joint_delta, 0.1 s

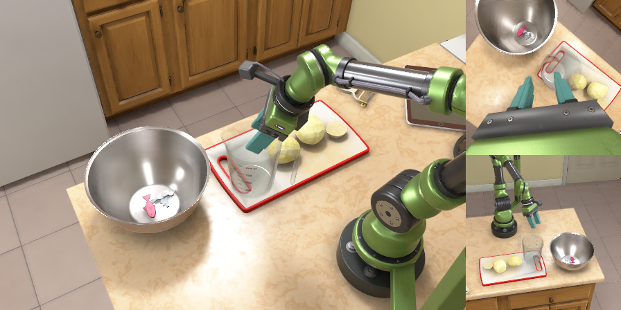R joints 41 -26 15 134 2 55 132, 275 -85 236, 42 -9 -90, -3 -100 9, 42. Camera 199 541 930, 12 -63 -77, -98 -19 0

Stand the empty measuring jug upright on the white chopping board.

R500487494484486535490500
